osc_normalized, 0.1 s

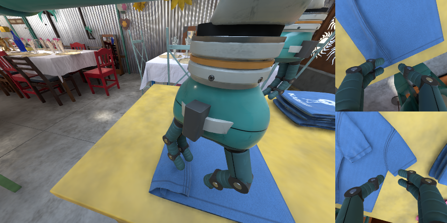R 498 -280 914, 1 1 -100, 17 -99 -1, 30, tips 0 -24 145, 12 23 146, -12 23 147. L 292 -47 879, -1 0 -100, -70 -71 0, 30, tips 0 24 145, 12 -23 147, -12 -23 146. Base. Head 0 35. Camera 196 0 1057, 82 0 -57, 0 -100 0

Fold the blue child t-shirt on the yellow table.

[0.008, -0.031, -0.026, 0.001, 0.001, -0.114, 0.53, 0.000, 0.000, 0.000, 0.000, 0.000, 0.000, 0.000, 0.000, 0.000, -0.010, -0.062, -0.010, 0.002, -0.006, 0.062, 0.52, 0.000, 0.000, 0.000, 0.000, 0.000, 0.000, 0.000, 0.000, 0.000, 0.000, 0.000, 0.000, 0.000, 0.000]
